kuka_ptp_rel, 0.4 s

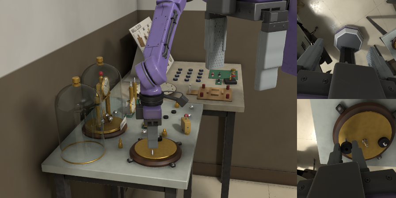R joints 116 53 31 108 -70 -58 85, 450 -308 68, -1 0 -100, -41 -91 1, 24. L joints 142 19 46 82 -8 -99 69, 532 126 414, 0 0 -100, 0 -100 0, 94. Torso joints 820. Base. Camera 836 473 551, -40 -84 -37, -90 44 -2

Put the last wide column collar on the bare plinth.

R: PTP_REL {A1 -0.34, A2 -0.09, A3 0.23, A4 -0.11, A5 -0.12, A6 -0.01, A7 0.15}
R: GRIP(0.1)
L: PTP_REL {A1 -0.12, A2 0.02, A3 -0.02, A4 -0.14, A5 -0.01, A6 -0.03, A7 -0.10}
